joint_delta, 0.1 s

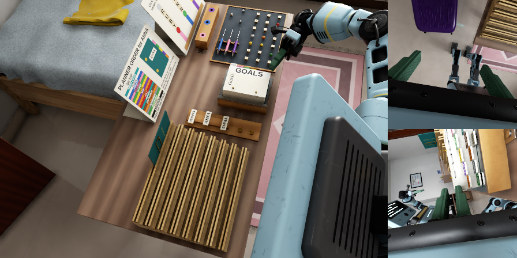R joints 35 93 -48 64 11 95 -42, 364 -568 111, 39 91 -15, 1 -17 -99, 13. L joints 8 136 58 112 139 -95 56, 370 225 389, 0 0 -100, 0 -100 0, 110. Torso joints 365. Base. Camera 356 151 1036, 20 -40 -89, -95 -29 -9

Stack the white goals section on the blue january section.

R520510529473455542493509 L500499500500499500499500 B500500500
